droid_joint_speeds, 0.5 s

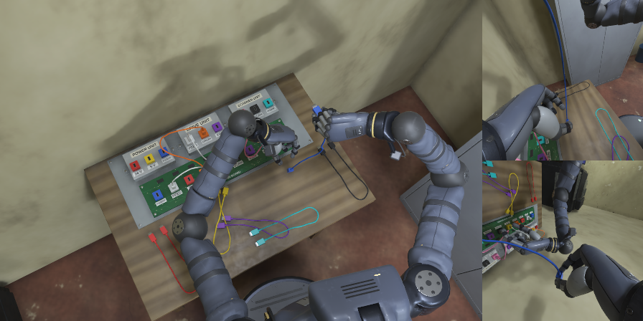R joints 79 41 -33 111 88 -75 -65, 537 -113 441, 86 22 -46, -28 96 -7, 4, tips 15 34 124, 16 60 125, 6 45 63, -10 42 56, -22 42 50. L joints 73 11 -49 74 94 -91 -10, 518 -43 229, -38 -8 -92, -24 97 1, 16, tips 15 -25 125, 15 -68 126, 6 -44 74, -10 -40 66, -22 -39 60. Torso joints 663. Base. Camera 102 250 1489, 33 -12 -94, -28 -96 3

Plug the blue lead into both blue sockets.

[0.51, -0.37, -0.09, -0.38, -0.11, -0.12, 0.24, 1.00, 0.000, 0.000, 0.000, 0.000, 0.000, 0.000, 0.000, 0.000, 0.000, 0.001, 0.003, -0.001, 0.000, 0.000, 0.000, 0.02, -0.10, -0.02, -0.07, -0.04, 0.03, 0.02, 0.84, 0.000, 0.000, 0.000, 0.000, 0.000, 0.000, 0.000, 0.000, 0.000, 0.000, 0.000, 0.000, 0.000, 0.000, 0.000, 0.000, 0.000, 0.000, 0.000]
